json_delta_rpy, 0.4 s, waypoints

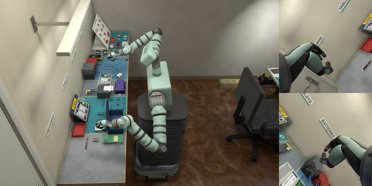R 429 -400 271, 56 -5 -83, 82 16 55, 0, tips 15 30 90, 15 49 92, 6 37 63. L 431 401 270, 56 5 -83, -82 17 -54, 12, tips 15 -22 90, 14 -56 92, 6 -37 62. Base. Camera 190 1380 1450, -1 -75 -66, -100 2 0

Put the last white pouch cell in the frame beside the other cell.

{"right": {"position": {"x": -0.3, "y": -3.9, "z": -1.4}, "rotation": {"roll": 0.2, "pitch": 0.0, "yaw": 0.0}, "grip": 0.00, "thumb": {"thumb_x": 0.1, "thumb_y": 0.0, "thumb_z": 0.4}, "index": {"index_x": 0.7, "index_y": 0.5, "index_z": -0.6}, "middle": {"middle_x": 0.0, "middle_y": 0.1, "middle_z": 0.2}}, "left": {"position": {"x": -0.2, "y": -3.6, "z": 1.5}, "rotation": {"roll": 0.2, "pitch": 0.0, "yaw": 0.0}, "thumb": {"thumb_x": 0.1, "thumb_y": -0.2, "thumb_z": 0.1}, "index": {"index_x": 0.4, "index_y": 0.8, "index_z": 0.0}, "middle": {"middle_x": 0.0, "middle_y": 0.0, "middle_z": -0.7}}, "base": {"forward": -1.6, "left": 26.2, "turn_left": -2.0}}
